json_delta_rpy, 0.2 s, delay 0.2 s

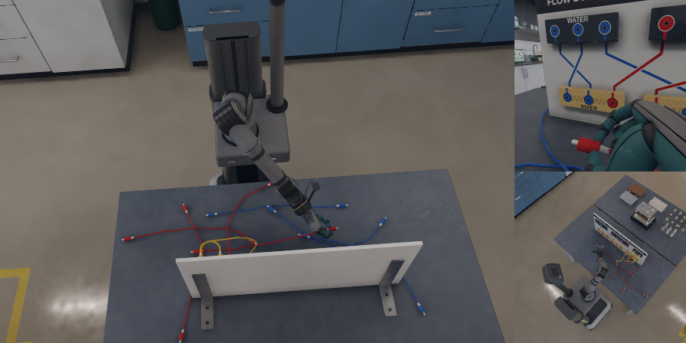R 526 291 81, 14 73 -66, 99 -5 15, 4, tips 14 25 91, 17 46 93, 5 38 57. Base. Camera 1218 40 1574, -54 1 -84, 7 100 -3

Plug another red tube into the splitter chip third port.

{"arm": {"position": {"x": -10.1, "y": 34.9, "z": 32.8}, "rotation": {"roll": 0.1, "pitch": -3.4, "yaw": 0.0}, "grip": 0.00, "middle": {"middle_x": 0.0, "middle_y": 0.1, "middle_z": -1.0}}}
